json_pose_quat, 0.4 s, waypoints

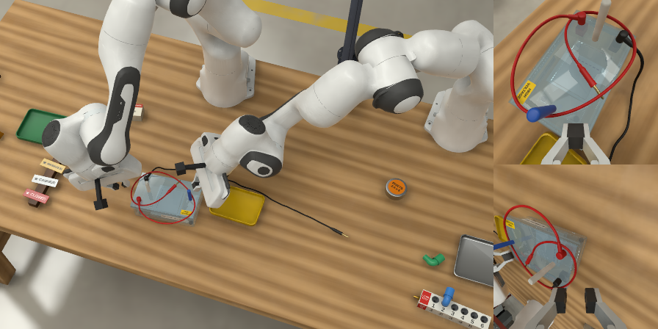R 522 -529 917, -10 43 -90, 21 -87 -44, 21. L 457 -332 881, 30 -51 -81, -86 -51 0, 0. Camera 1333 62 2553, -50 -14 -86, -24 97 -2
{"right": {"position": [0.522, -0.529, 0.917], "rotation": [0.223, -0.968, -0.114, 0.026], "gripper": 0.021}, "left": {"position": [0.457, -0.332, 0.881], "rotation": [0.155, 0.825, -0.471, 0.270], "gripper": 0.000}}

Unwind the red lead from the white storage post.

{"right": {"position": [0.518, -0.515, 0.885], "rotation": [0.223, -0.967, -0.119, 0.027]}, "left": {"position": [0.457, -0.332, 0.876], "rotation": [0.154, 0.826, -0.471, 0.268]}}
